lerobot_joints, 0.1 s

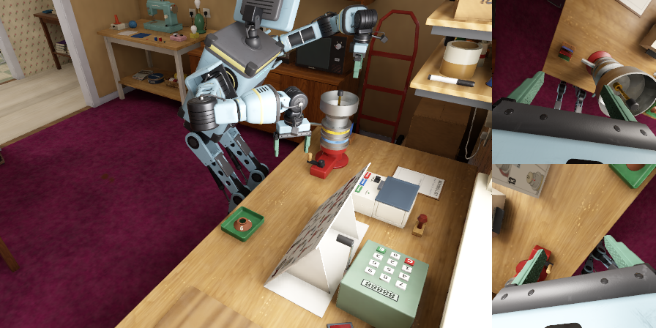R joints 144 68 -110 115 101 -90 99, 440 -351 972, -1 0 -100, -80 -60 1, 102. L joints 142 20 -89 71 109 -106 59, 559 118 1133, 0 1 -100, 8 -100 -1, 100. Torso joints 387. Base. Camera 790 -1383 1687, -38 72 -58, 90 44 -3
{"right_j1.pos": 144.2, "right_j2.pos": 68.2, "right_j3.pos": -109.7, "right_j4.pos": 115.5, "right_j5.pos": 100.8, "right_j6.pos": -90.5, "right_j7.pos": 99.1, "right_grip.pos": 93, "left_j1.pos": 142.3, "left_j2.pos": 19.9, "left_j3.pos": -89.2, "left_j4.pos": 71.1, "left_j5.pos": 108.5, "left_j6.pos": -105.7, "left_j7.pos": 58.6, "left_grip.pos": 91, "t1.pos": 387.2, "forward.pos": 0.0, "left.pos": 0.0, "turn_left.pos": 0.0}

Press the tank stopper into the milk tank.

{"done": true}
